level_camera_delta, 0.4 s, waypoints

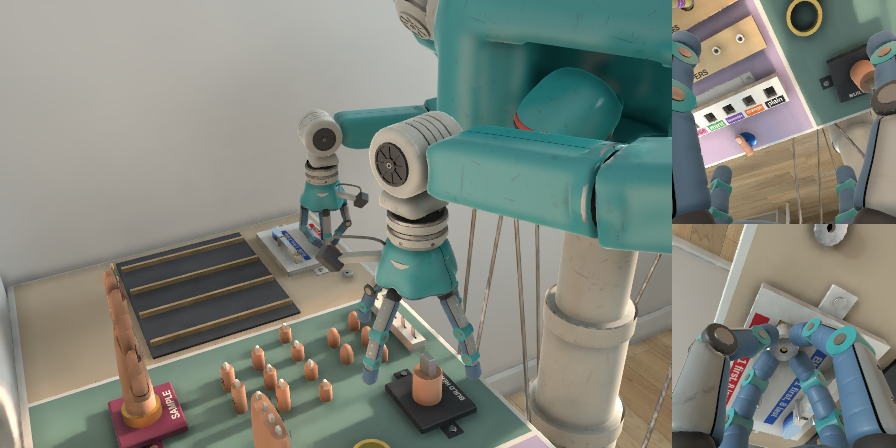R -45 630 1117, 0 100 -1, -99 0 -12, 15, tips 0 -14 123, 14 0 123, 0 14 123, -14 0 123. L 67 455 584, 0 100 0, -72 0 69, 126, tips 0 73 123, 73 0 123, 0 -73 123, -73 0 123. Base. Camera 666, -2 47 88, 100 4 0

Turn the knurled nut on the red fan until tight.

R501500500500561500485t500505498i491500496m500492497r509500496 L500500500 B500500500
